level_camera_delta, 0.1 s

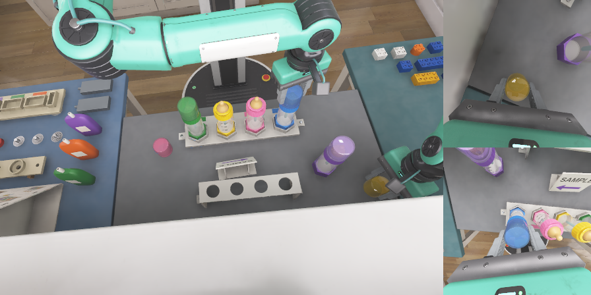R 128 511 352, 0 100 0, -94 0 -35, 48. L 347 645 147, -16 98 -6, -35 0 94, 47. Base. Camera 672, -9 92 39, 100 9 0

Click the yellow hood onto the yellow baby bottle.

R500502500500500500517 L500499500500500500493 B500500500
